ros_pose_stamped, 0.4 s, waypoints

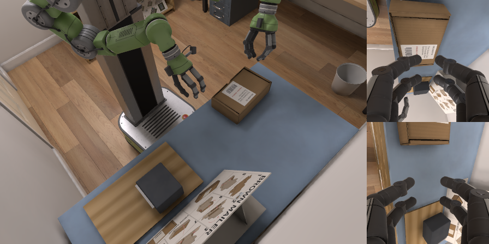R 456 -68 167, 57 0 -82, 82 0 57, 39, tips 19 -28 147, 18 28 147, -18 28 147, -18 -28 147. L 537 195 190, 22 -50 -84, 98 11 19, 20, tips 18 18 146, 18 -18 147, -18 -18 147, -18 18 147. Base. Camera 893 -481 939, -41 32 -85, 72 69 -9
right_pose: {position: {x: 0.4561, y: -0.0675, z: 0.1668}, orientation: {x: 0.675, y: 0.674, z: 0.211, w: 0.212}}
right_gripper: {position: 0.0394}
right_thumb: {thumb_x: 0.0185, thumb_y: -0.0277, thumb_z: 0.1469}
right_index: {index_x: 0.0184, index_y: 0.0277, index_z: 0.1469}
right_middle: {middle_x: -0.0184, middle_y: 0.0277, middle_z: 0.1468}
right_ring: {ring_x: -0.0184, ring_y: -0.0280, ring_z: 0.1469}
left_pose: {position: {x: 0.5373, y: 0.1950, z: 0.1904}, orientation: {x: 0.658, y: 0.698, z: -0.110, w: 0.262}}
left_gripper: {position: 0.0199}
left_thumb: {thumb_x: 0.0184, thumb_y: 0.0181, thumb_z: 0.1465}
left_index: {index_x: 0.0184, index_y: -0.0178, index_z: 0.1466}
left_middle: {middle_x: -0.0184, middle_y: -0.0177, middle_z: 0.1467}
left_ring: {ring_x: -0.0184, ring_y: 0.0181, ring_z: 0.1468}
base: {forward: 0.0000, left: 0.0000, turn_left: 0.000}

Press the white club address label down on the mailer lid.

finished: true
